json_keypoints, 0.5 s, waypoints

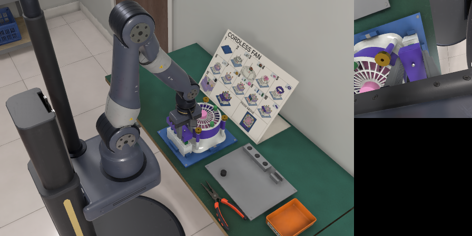R 314 -10 110, 0 0 -100, -100 1 0, 37. Base. Camera -215 -755 1128, 38 58 -72, 84 -55 1
{"arm": {"points": [314.2, -10.5, 230.4, 342.5, -10.3, 110.3, 285.5, -9.6, 110.4]}, "base": [0.0, 0.0, 0.000]}

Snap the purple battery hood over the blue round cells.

{"arm": {"points": [314.0, -10.6, 217.4, 337.8, -10.7, 97.4, 290.2, -9.0, 97.4]}, "base": [0.1, -0.5, 0.000]}
